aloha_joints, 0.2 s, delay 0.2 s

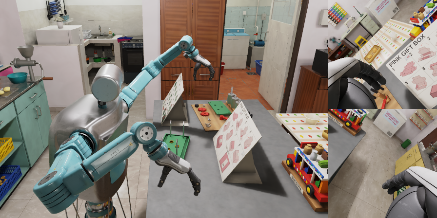R joints 128 70 -90 112 85 -84 43, 494 -331 282, 0 0 -100, 100 0 0, 96, tips 15 -12 123, 21 106 124, 4 106 125. L joints 153 65 -104 81 90 -95 24, 492 461 405, -1 0 -100, -98 -20 0, 72, tips 15 -3 124, 24 -90 126, 7 -90 126. Torso joints 265. Base. Camera 604 -988 854, -21 89 -41, 97 23 -1
[2.674, 1.128, -1.822, 1.409, 1.575, -1.654, 0.425, 0.75, 0.015, -0.003, 0.124, 0.024, -0.090, 0.126, 0.007, -0.090, 0.126, 2.241, 1.215, -1.565, 1.961, 1.477, -1.472, 0.752, 1.00, 0.015, -0.012, 0.123, 0.021, 0.106, 0.124, 0.004, 0.106, 0.125, 0.265, 0.000, 0.000, 0.000]

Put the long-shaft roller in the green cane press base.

[2.674, 1.130, -1.822, 1.409, 1.575, -1.653, 0.423, 0.75, 0.015, -0.003, 0.125, 0.024, -0.090, 0.126, 0.007, -0.089, 0.125, 2.241, 1.213, -1.565, 1.963, 1.477, -1.473, 0.754, 1.00, 0.015, -0.012, 0.123, 0.021, 0.106, 0.124, 0.004, 0.106, 0.125, 0.265, -0.029, 0.040, -0.043]
